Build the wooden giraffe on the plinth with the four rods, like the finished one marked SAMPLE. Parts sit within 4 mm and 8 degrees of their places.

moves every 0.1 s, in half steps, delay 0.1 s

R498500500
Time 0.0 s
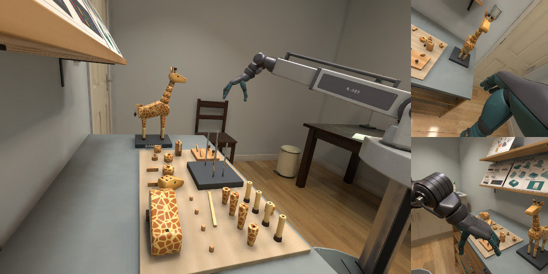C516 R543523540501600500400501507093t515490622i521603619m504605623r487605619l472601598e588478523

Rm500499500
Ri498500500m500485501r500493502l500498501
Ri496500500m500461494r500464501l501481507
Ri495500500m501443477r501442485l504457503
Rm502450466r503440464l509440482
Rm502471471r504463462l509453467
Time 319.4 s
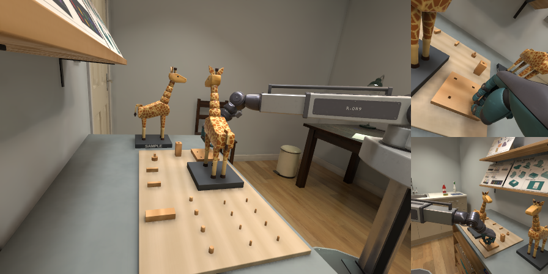C516 R513571473501600491401500489004t516537622i524557622m506555623r492529569l483531561e562518475

R508438500499512494500
R518416499498520492500
R524404498497526488500
R528398497497530486500t500508497i499496499r500500498l501500500
R523398494496534484500t500509497m500496498r500500497l501500499
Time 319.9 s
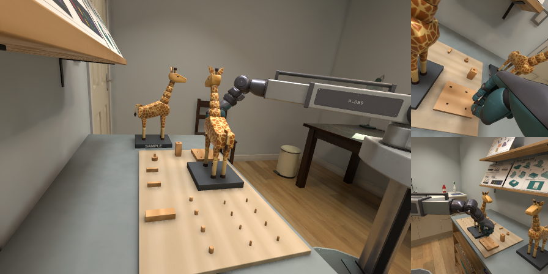C516 R516551473506599489400506502004t516537622i524557622m506555623r492529568l483531560e565501472

R516400490496536484500m500495498l501500498
R507402486496536484500r500500496
R500404484496536484500i498495499l501500499
R493406481496536484500
R486408477496536484500
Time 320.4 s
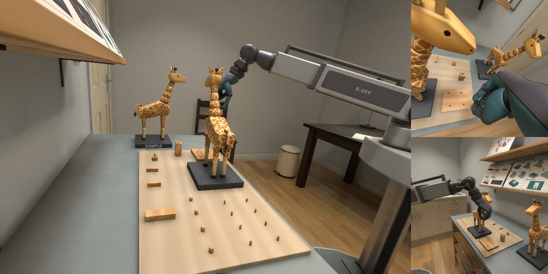C516 R521524470514597482408519534003t516538622i524557622m506555623r492529565l483531558e564476464

R479408472498536484500
R472406470498536484500
R466408463496534484500
R458410457495532487500
R455422452497526488500
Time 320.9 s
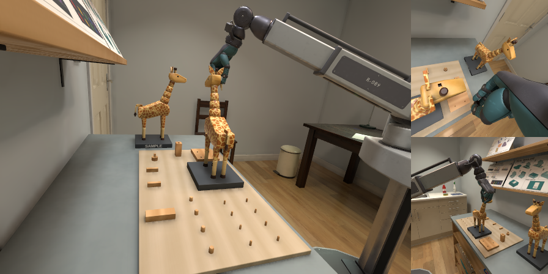C516 R515499461520594474428532562003t516537622i523556622m506555623r492529565l483531557e550452455

R456442449498518492500
R464466454499510496500
R476490463500504498500
R489504474
Rt499506497i500497499m500497499
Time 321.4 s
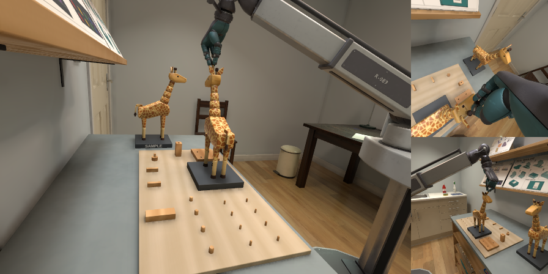C516 R505485449521593470441537572003t516537622i523556622m506555623r492529565l483531557e537439443

R500502498r499501499l500500502
R499500502498500500500r499501500l500500503
Rr499501501
hold
R498500499499500496500
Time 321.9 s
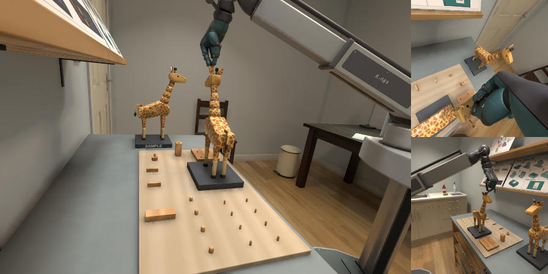C516 R505486447521593469441537572004t515537622i524556622m506555623r492529566l483531559e537439442

R494500493498498492500
R493504489498498492500
R496510493499500494500
R499512496
R498508500
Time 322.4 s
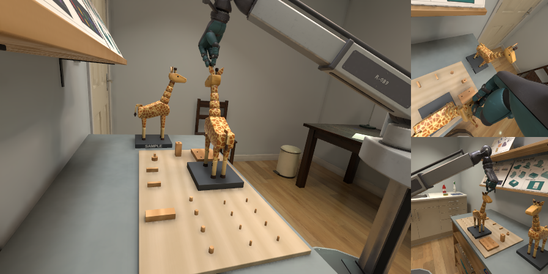C516 R504487445526591468443541571004t515537622i524556622m506555623r492530567l483531559e533440441

R499506502
R497504503
R495502503
R493502504
R499502502503498505500
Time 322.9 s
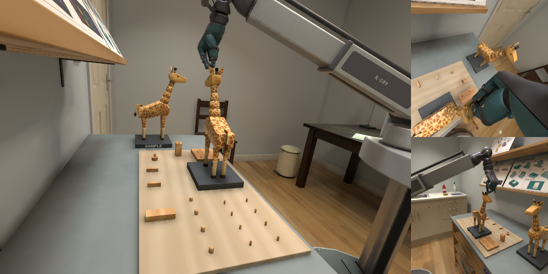C516 R504488445526591468443541571004t515537622i524556622m506555623r492530567l483531559e533441441

R506500499508498515500
R511498495512500522500t501506498m500496498l501500502
R513498495513500526500
R513500495512500524500
R511500495512502522500
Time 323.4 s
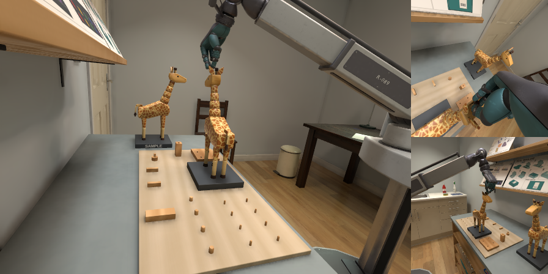C516 R505488445513596475437527573004t515537622i524556622m506555623r492530567l483531560e542443437

R507500496508502516500
R504502499504500509500
hold
hold
R498500500
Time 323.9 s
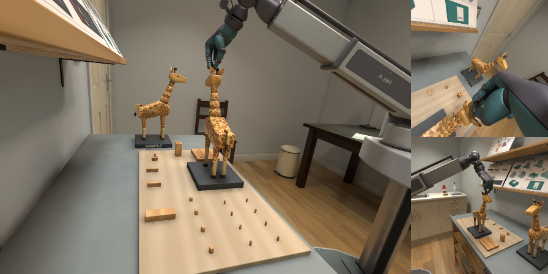C516 R506489444501598482435515574004t516537622i524556622m506555623r492530567l483531560e550446433

hold
hold
R499504502
R499508502t500505499i499498500m500497499r500500499l501500501
Rt500502500i500499500m500499500r500500499l500500501
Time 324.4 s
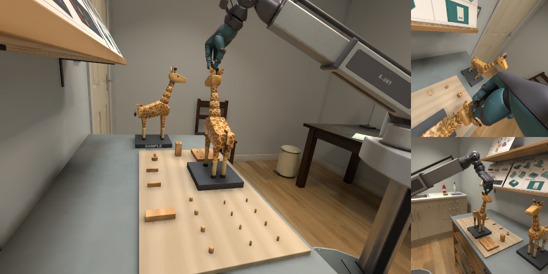C516 R506489444501598481435515574004t516537622i524556622m506555623r492530567l483531560e550446433

R500502500t500500499i500501500m500501500r500500499l499500500
Rt500500499r499500500l501500500
Rt500499499i500501500m500501499r499500500l501500500
R499500502t500499500i500501500m500501500r500501500
Rt500497500i500503501m500504500r500500499
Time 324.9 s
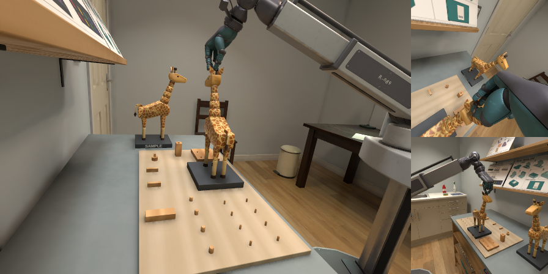C516 R506490444501598481435515575007t515535622i524558622m506556623r491530568l482531560e550447433

Rt500497500i500504501
Ri500504501m500504500r500500502l500500502
Rt500499500m500503500r500500503
Rt500501500r500502505l501500506
Rr500502505l501500506
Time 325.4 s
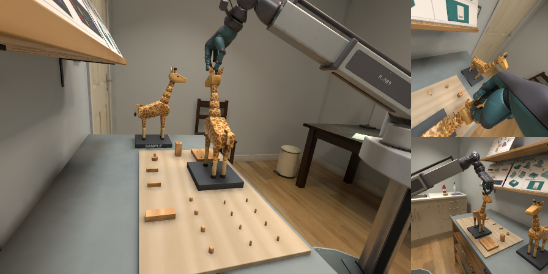C516 R506490444501598481435515575015t515532622i524562623m506561623r492530569l482531561e550447433

Rr500501503l500501503
Rr499500502l500501502
Rr499500502l500501502
R499498502l500500504
R499484502r500500502l500501504
R501468504t500498500i500501500m500502500
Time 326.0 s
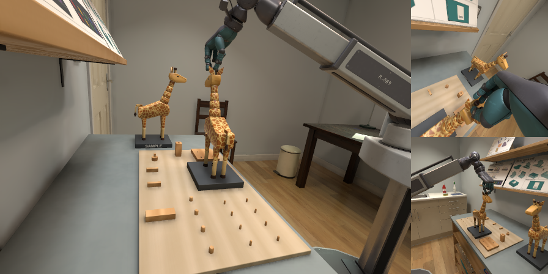C516 R506490444501598481435515574014t515533622i524562623m506562623r491532576l482531568e550447433

R509466504t500495500i500505500m500505500r500500501
R521474501t500491500i500509500m500508500
R544480495t500489500i500510500m500510500
R564484490i500508500m500508500
R581490486
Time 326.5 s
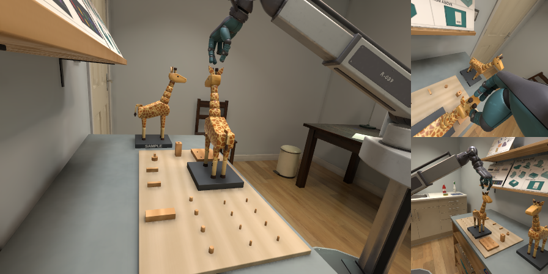C516 R511482444501598481435515575031t515525622i524571623m506570623r491532578l482532570e554441433

R591494483
R587496484
R577496487500500498500
R557498490
R540498494
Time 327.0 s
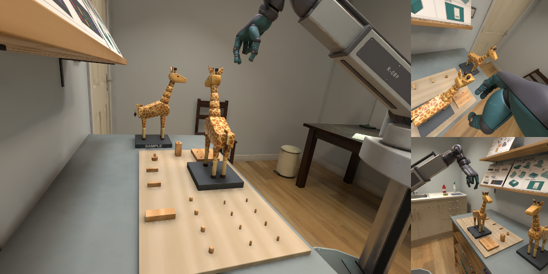C516 R534480439500598481435514575040t515520622i524575623m506575623r491532578l482532570e576441429

R518498498
hold
hold
R499502502
hold
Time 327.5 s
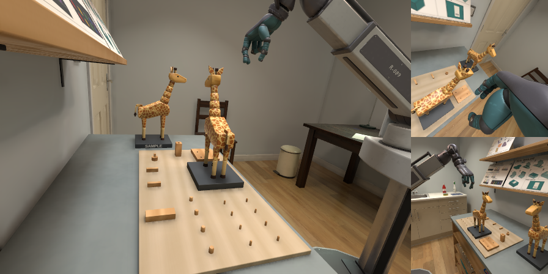C516 R539480438501598481435515575040t515520622i524575623m506575623r491532578l482532570e581441428

R499500502
hold
hold
hold
hold
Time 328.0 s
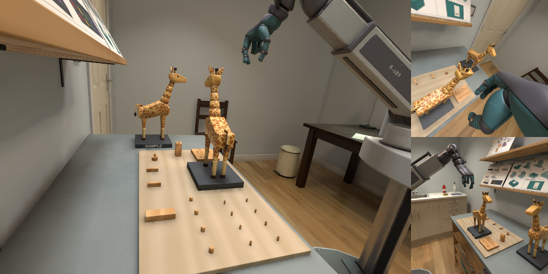C516 R539480438501598481435515575040t515520622i524575623m506575623r491532578l482532570e581441428

hold
hold
hold
hold
hold
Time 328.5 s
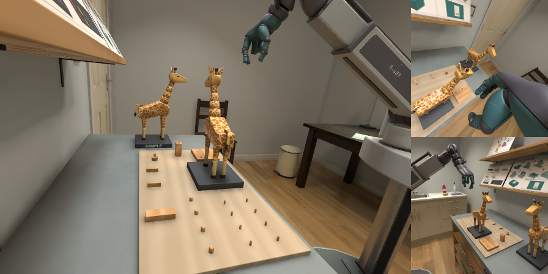C516 R539480438501598481435515575040t515520622i524575623m506575623r491532578l482532570e581441428

done
